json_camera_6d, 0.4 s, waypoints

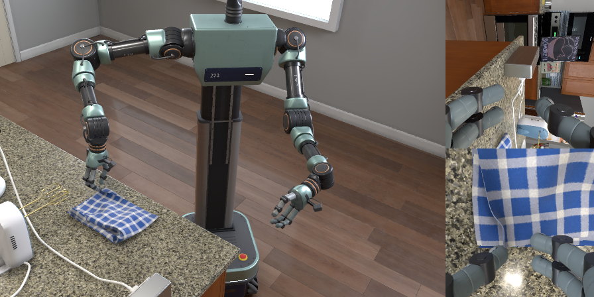R -460 128 1683, -13 85 51, -50 39 -78, 21, tips 0 -20 145, 12 18 147, -12 18 146. L 170 218 1444, -73 54 -43, -15 -73 -67, 28, tips 0 23 145, 12 -22 146, -12 -22 146. Camera 2061, 6 -82 -56
{"right": {"position": [-0.460, 0.128, 1.683], "rotation": [0.858, 0.356, -0.370, -0.496, 0.388, -0.777], "gripper": 0.021, "thumb": [0.000, -0.020, 0.145], "index": [0.012, 0.018, 0.147], "middle": [-0.012, 0.018, 0.146]}, "left": {"position": [0.170, 0.218, 1.444], "rotation": [0.672, 0.419, -0.610, -0.147, -0.732, -0.665], "gripper": 0.028, "thumb": [0.000, 0.023, 0.145], "index": [0.012, -0.022, 0.146], "middle": [-0.012, -0.022, 0.146]}}

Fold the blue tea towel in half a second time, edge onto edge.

{"right": {"position": [-0.456, 0.155, 1.718], "rotation": [0.895, 0.297, -0.332, -0.437, 0.439, -0.785], "gripper": 0.021, "thumb": [0.000, -0.020, 0.145], "index": [0.012, 0.018, 0.146], "middle": [-0.012, 0.018, 0.146]}, "left": {"position": [0.170, 0.219, 1.444], "rotation": [0.672, 0.420, -0.609, -0.146, -0.732, -0.666], "gripper": 0.028, "thumb": [0.000, 0.023, 0.145], "index": [0.012, -0.023, 0.146], "middle": [-0.012, -0.023, 0.146]}}
